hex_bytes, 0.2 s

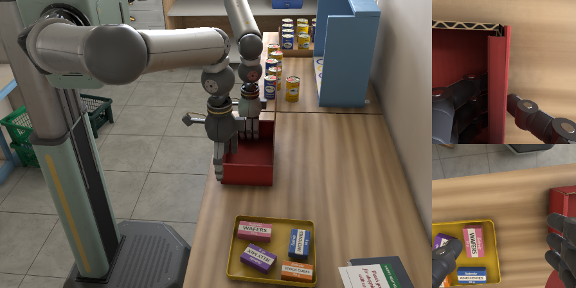R -16 663 850, 0 100 0, 16 0 99, 91, tips 0 -55 145, 23 54 147, 0 54 147, -23 54 147. L 75 812 1187, -1 100 -1, 16 1 99, 3, tips 0 8 141, 23 -14 145, 0 -13 146, -23 -12 146. Base. Camera 1642, -3 58 81, 100 5 0

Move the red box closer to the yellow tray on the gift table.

8008008008008008004598008008008008008008008008008008008007AE7F5854800806811FFF800800800800800800800800800800800800800800800
